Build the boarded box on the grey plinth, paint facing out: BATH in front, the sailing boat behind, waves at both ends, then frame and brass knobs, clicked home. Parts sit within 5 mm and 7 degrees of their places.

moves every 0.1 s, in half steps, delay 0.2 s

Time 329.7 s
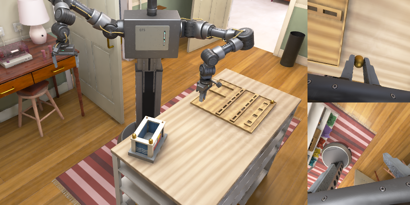C537 R385704598500600500400500493110e367618656 L584754591500600500435500424021e635661612

L427492462
L427492462
L427492462
L427492462
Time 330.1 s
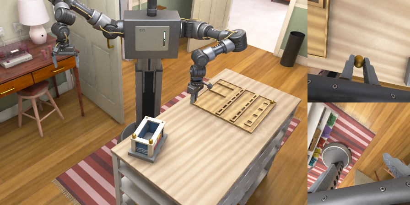C537 R384704598500600500400500493110e367618656 L572752584500600500435500424021e622659602

L429492463
L427492462e427488471
L427492462e425486475
L427492462e421478479
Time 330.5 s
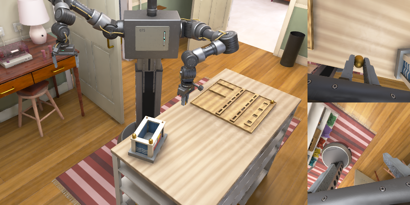C537 R384704598500600500400500493110e367618656 L555750576500600500435500424021e608658594

L427492462e421476483
L427490462e417478486
L427490462
L427492462
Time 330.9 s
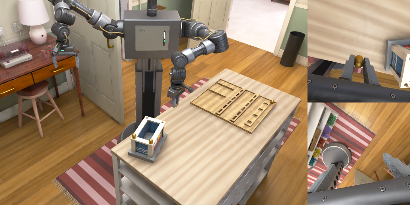C537 R384704598500600500400500493110e367618656 L540748568500600500435500424021e592655590

L429492463
L427492462
L427492462
L427492462
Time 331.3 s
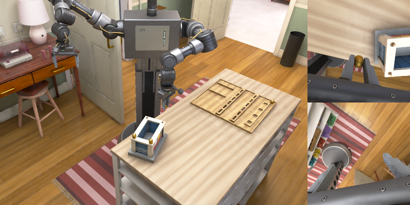C537 R384704598500600500400500493110e367618656 L526746560500600500435500424021e576654588

L429492463
L429492463
L440494469
L454496476
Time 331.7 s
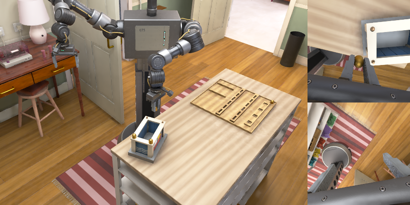C537 R384704598500600500400500493110e367618656 L511744553500600501435501424021e558656588

L475498487
hold
hold
hold
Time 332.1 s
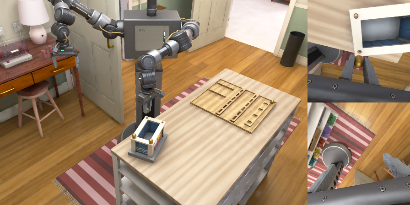C537 R384704598500600500400500493110e367618656 L501743548500600500435500424021e544658591

hold
L501516498
L502532496
L504542497
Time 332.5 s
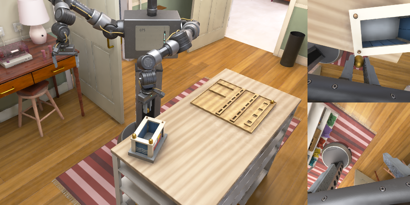C537 R385704598500600500400500493110e367618656 L502742548500600500435500424021e544658591

L503540499
L502534501
L500528500
L500522500
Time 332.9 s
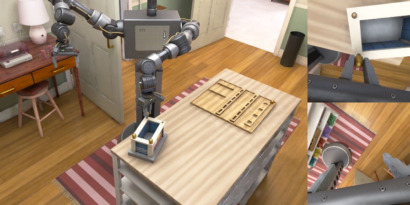C537 R384704598500600500400500493110e367618656 L502749547500600500435500424021e543662590

L500520500
hold
hold
hold
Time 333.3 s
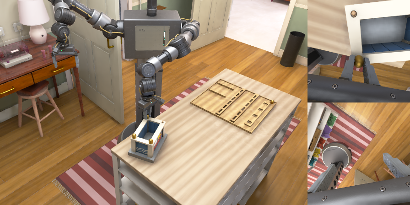C537 R384704598500600500400500493110e367618656 L502754547500600500435500424021e543666590

L500512500
L501518498
L501520498
hold
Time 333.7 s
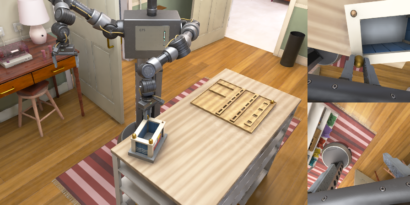C537 R384704598500600500400500493110e367618656 L502754547500600500435500424021e543666590

L501520498
hold
hold
L501512498
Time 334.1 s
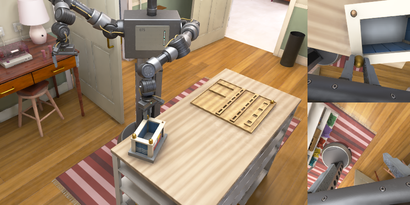C537 R384704598500600500400500493110e367618656 L502754547500600500435500424021e542666590

L501506498500502500522
L501504498
L501504498500500500500
hold
hold
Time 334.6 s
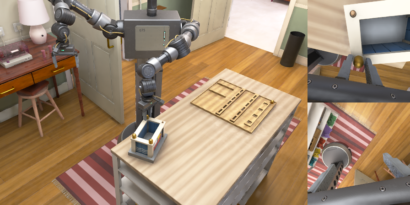C537 R384704598500600500400500493110e367618656 L502754547500600500434500424037e543666590

hold
hold
hold
L502498501
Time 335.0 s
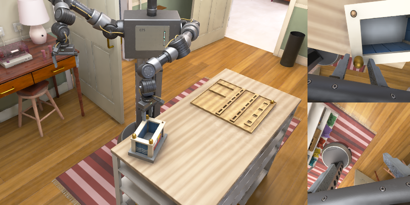C537 R384704598500600500400500493110e367618656 L502754547500600500435500424043e543666590

L502482501
L505462503
L520450508e535452498
L543450518e564442495
L574466527500496500500
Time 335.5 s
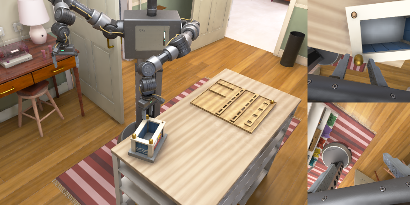C537 R384704598500600500400500493110e367618656 L502751547500600500435500424043e544663590

L596484537500494500500
L609502541502490501500
L612512540502486501500
L609518541502480501500
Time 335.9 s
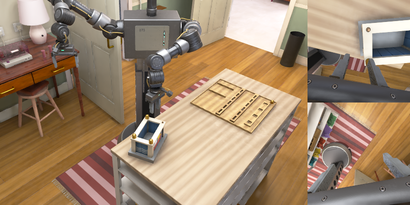C537 R384704598500600500400500493110e367618656 L515743552500600499436500423043e561654588

L607518542500476500500e614500514
L608518543501474498500
L609518541501474498500
L609518541502474501500
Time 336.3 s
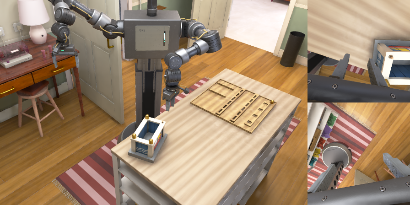C537 R384704598500600500400500493110e367618656 L537746560499600499447499415043e587655589

L609518541502474501500
L609518541500472500500
L608518540501472498500e594504549
L607516542501474498500e591506554
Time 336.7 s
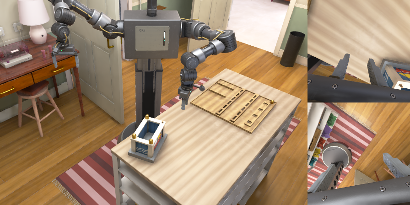C537 R384704598500600500400500493110e367618656 L559749568499600500463500407043e609657595

L608516540500474500500e589506562
L608518543500474500500
L609518541500472500500
L609516541502472501500
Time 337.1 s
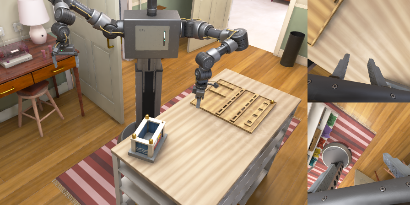C537 R384704598500600500400500493110e367618656 L580752576500600500481499402043e628659606

L608518540500474500500
L608518540501474498500e567512583
L608518540501474498500e559512582
L608516540501472498500e553514584
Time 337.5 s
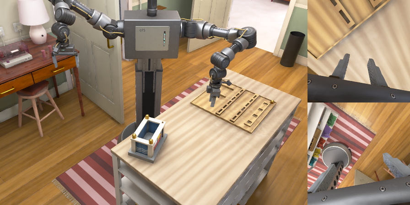C537 R385704598500600500400500493110e367618656 L602755585499600500500500400043e644663622

L609518541500472500500e550518589
L609518541500474500500
L609518541500474500500
L609518541501472498500
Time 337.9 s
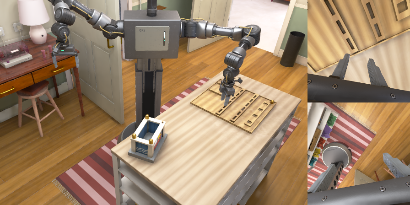C537 R384704598500600500400500493110e367618656 L621758592500600500517500401043e656666639

L608516540501472498500
L608516540501474498500
L608516540498474499500
L608518540498472499500
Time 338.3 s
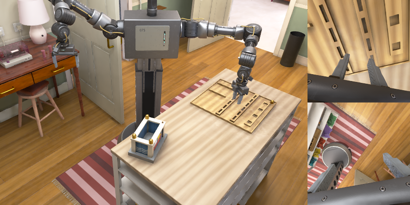C537 R385704598500600500400500493110e367618656 L646761601500600500537500407043e662670655

L609518541501472498500
L608518540501474498500
L606518539501474498500
L608518539500474500500
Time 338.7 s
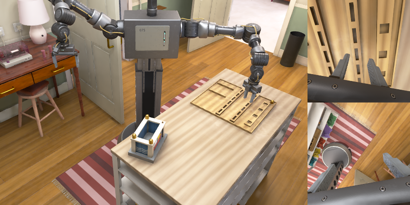C537 R385704598500600500400500493110e367618656 L665764608499600500552500415043e664674666

L608518540500476500500
L608518540499478497500
L608516539499482497500
L607516538501486498500
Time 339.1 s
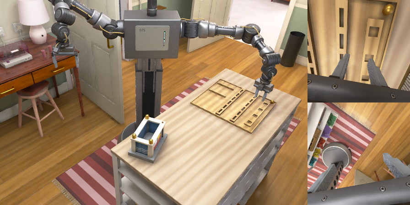C537 R384704598500600500400500493110e367618656 L689767617499600500568501427043e665676668

L599516536501492498500
L576514526501496498500
L553510516
L526506507e485528459
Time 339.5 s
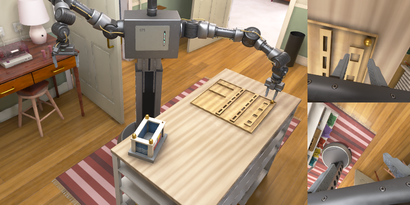C537 R385704598500600500400500493110e367618656 L710770626499600500575501434043e663679658

Le493514483
hold
hold
hold
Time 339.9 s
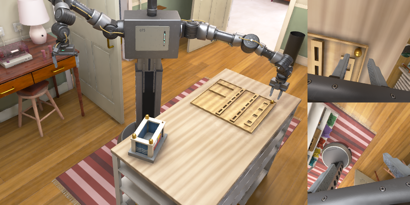C537 R385704598500600500400500493110e367618656 L717771628500600500576500435043e660685650

L498502499500500500493
hold
L497502501
hold
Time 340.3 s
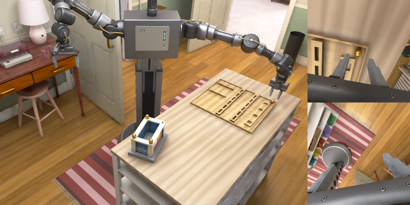C537 R385704598500600500400500493110e367618656 L717771628500600500576500435040e660685650

hold
hold
hold
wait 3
L501502503
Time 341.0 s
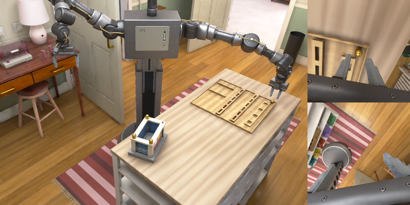C537 R385704598500600500400500493110e367618656 L717771628500600500576500435036e661684651

hold
hold
hold
L498516499
L498530499
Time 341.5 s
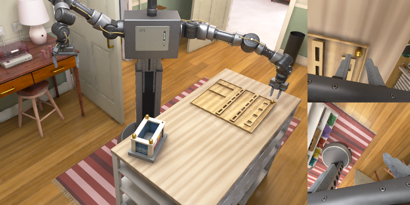C537 R385704598500600500400500493110e367618656 L717771628500600500576500435036e661684651

L500546500
L503552499
L501548498
L500534500
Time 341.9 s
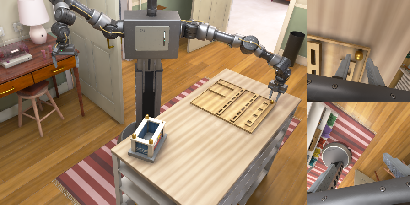C537 R384704598500600500400500493110e367618656 L717776628500600500576500435036e660687650

L500520500498500499500
L500514500498500499464
hold
hold
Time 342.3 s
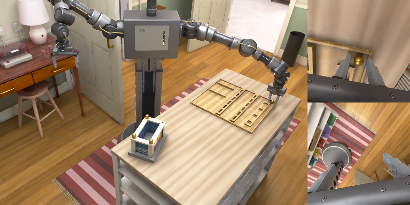C537 R384704598500600500400500493110e367618656 L717782628501600499576499435036e659692649

hold
hold
hold
L496514503503500504500
hold
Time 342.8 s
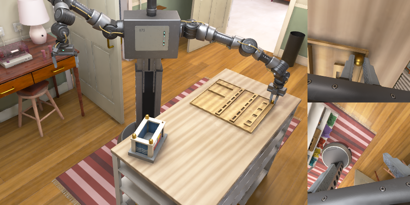C537 R384704598500600500400500493110e367618656 L717782628501600499576498435021e659692650

hold
hold
L496494503
L493472501
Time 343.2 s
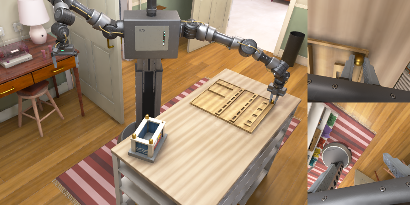C537 R384704598500600500400500493110e367618656 L717782628501600499576499435021e659692649

L480448492
L459436483
L440444476
L433460472
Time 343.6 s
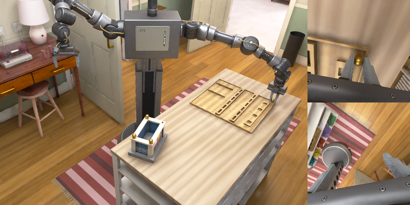C537 R385704598500600500400500493110e367618656 L716777627500600500576500435021e661687652

L429476467
L430486466
L428492465
L425492466
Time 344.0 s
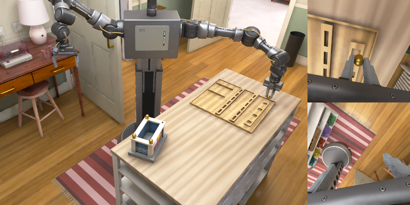C537 R384704598500600500400500493110e367618656 L705768623501600500576499435021e664679664

L425490467
L425490467
L425492466
L426494464
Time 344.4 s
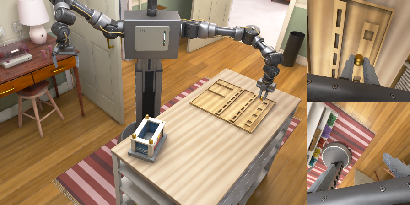C537 R384704598500600500400500493110e367618656 L689765615500600500576500435021e665678667

L427494467e498490483
L425492466e496488478
L425490466
L425492466
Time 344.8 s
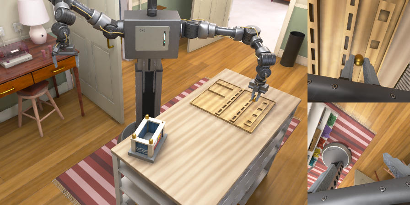C537 R385704598500600500400500493110e367618656 L674764608500600500576500435021e664677665

L425492466
L427492467
L427492467e490486459
Re500496500 L427492467e486474452
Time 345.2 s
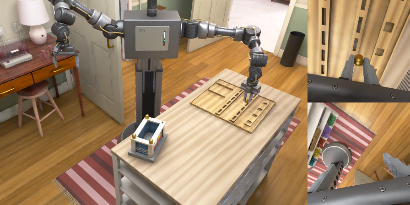C537 R384704598500600500400500493110e367618656 L661762602500600500576500435021e663675658

L425492466e482470448
L425492466e483478451
L425490466e481486450
L427492467e475480444
